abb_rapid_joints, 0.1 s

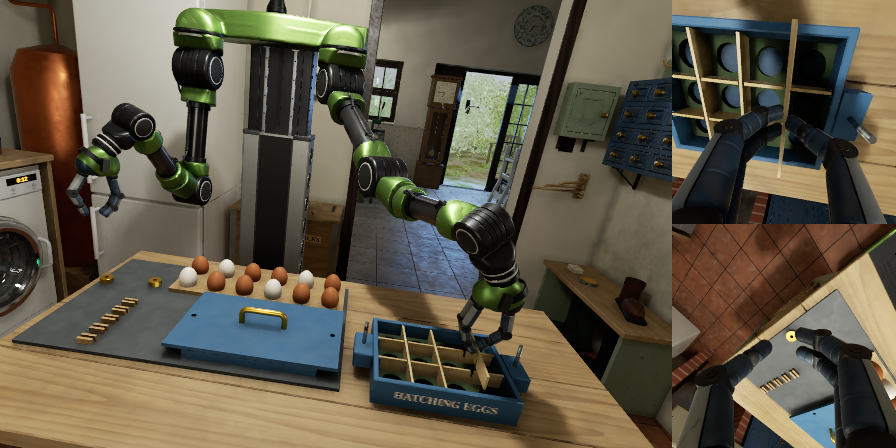R joints 5 1 137 -22 -93 -161, 468 -302 180, 11 -8 -99, -82 56 -14, 25, tips 0 -22 145, 12 20 146, -12 20 146. L joints 30 51 44 -31 -80 -119, 643 593 90, -5 -11 -99, 0 99 -11, 0, tips 0 9 145, 12 -7 146, -12 -7 147. Torso joints 599. Base. Camera 1275 336 501, -95 -6 -32, -10 99 12
T_ROB_R: MoveAbsJ [4.8,0.6,136.7,-21.5,-92.8,-160.5], vmax, fine, tool0;
T_ROB_R: g_MoveTo 25.2;
T_ROB_R: Set_thumb [0.0,-21.8,145.2];
T_ROB_R: Set_index [11.5,20.5,146.4];
T_ROB_R: Set_middle [-11.5,20.5,146.4];
T_ROB_L: MoveAbsJ [29.6,50.8,43.6,-30.6,-80.1,-119.1], vmax, fine, tool0;
T_ROB_L: g_MoveTo 0.0;
T_ROB_L: Set_thumb [0.0,8.7,144.5];
T_ROB_L: Set_index [11.5,-7.0,146.3];
T_ROB_L: Set_middle [-11.5,-6.8,146.5];
Set_torso [598.7];
Set_base [0.0,0.0,0.0];

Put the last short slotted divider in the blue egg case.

T_ROB_R: g_MoveTo 25.3;
T_ROB_R: Set_thumb [0.0,-22.1,145.3];
T_ROB_R: Set_index [11.5,20.5,146.1];
T_ROB_R: Set_middle [-11.5,20.5,146.1];
T_ROB_L: MoveAbsJ [29.3,49.9,45.0,-30.6,-80.6,-119.1], vmax, fine, tool0;
T_ROB_L: g_MoveTo 0.5;
T_ROB_L: Set_thumb [0.0,-4.4,138.5];
T_ROB_L: Set_index [11.5,5.8,140.3];
T_ROB_L: Set_middle [-11.5,6.0,140.8];
Set_base [0.1,0.2,0.0];
